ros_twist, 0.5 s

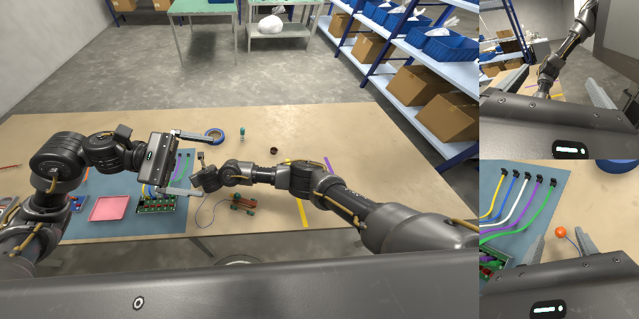R 536 151 48, 59 35 -73, 52 -86 0, 60. L 334 62 402, -18 -98 -7, -92 19 -35, 110. Base. Head -3 54. Camera 123 -4 707, 59 -3 -81, -6 -100 0

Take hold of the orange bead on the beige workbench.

right_twist: {linear: {x: 0.033, y: 0.017, z: -0.053}, angular: {x: -0.02, y: 0.00, z: 0.00}}
right_gripper: {position: 0.060}
left_twist: {linear: {x: 0.000, y: 0.000, z: 0.000}, angular: {x: 0.00, y: 0.00, z: 0.00}}
left_gripper: {position: 0.110}
cmd_vel: {linear: {x: 0.000, y: 0.000}, angular: {z: 0.000}}
head: {pan: 0.00, tilt: 0.00}
